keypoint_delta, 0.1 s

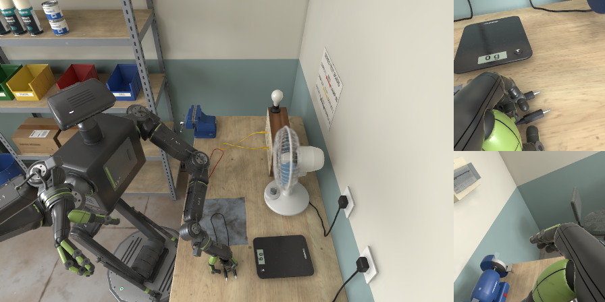R -290 602 311, 87 45 -19, -19 -5 -98, 96, tips 15 -12 123, 21 106 124, 4 106 125, -13 107 122, -28 104 102. L -29 1122 452, 8 87 -48, -99 1 -15, 11, tips 18 -28 106, 18 -66 108, 7 -43 74, -10 -41 66, -21 -39 59. Base. Camera 1977, -1 71 71, 100 2 0

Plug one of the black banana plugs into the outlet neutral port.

R500500500t500500500 L495503499495500500504500501t500500500i500500500m500500500r500500500l500500500 B500500500
